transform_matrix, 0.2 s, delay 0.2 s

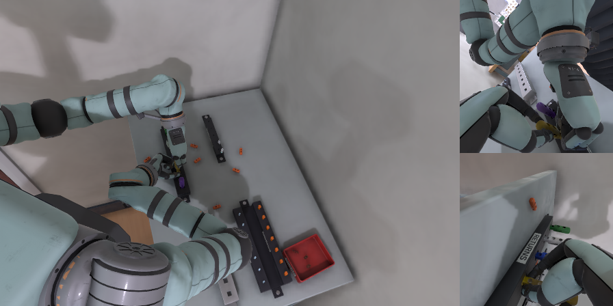R 416 -97 31, 43 -61 -67, 82 58 0, 3, tips 12 28 104, 13 49 105, 6 37 53. L 418 -101 82, 0 0 -100, 67 74 0, 4, tips 15 -28 104, 13 -50 105, 6 -38 52. Base. Camera 40 -359 865, 51 15 -85, 41 -91 9
right matrix: -0.384 0.818 0.428 0.416 0.545 0.575 -0.610 -0.097 -0.745 0.000 -0.667 0.031; gripper: 0.003; thumb: 0.012 0.028 0.104; index: 0.013 0.049 0.105; middle: 0.006 0.037 0.053
left matrix: -0.743 0.670 -0.002 0.418 0.670 0.743 0.004 -0.101 0.004 0.001 -1.000 0.082; gripper: 0.004; thumb: 0.015 -0.028 0.104; index: 0.013 -0.050 0.105; middle: 0.006 -0.038 0.052
base: 0.000 0.000 0.000

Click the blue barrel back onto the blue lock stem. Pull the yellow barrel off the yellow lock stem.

right matrix: -0.386 0.818 0.426 0.415 0.545 0.575 -0.610 -0.097 -0.744 -0.003 -0.668 0.031; gripper: 0.008; thumb: 0.012 0.025 0.103; index: 0.014 0.053 0.105
left matrix: -0.737 0.676 0.007 0.421 0.676 0.737 0.004 -0.098 -0.003 0.008 -1.000 0.113; gripper: 0.000; thumb: 0.014 -0.038 0.101; index: 0.015 -0.040 0.102
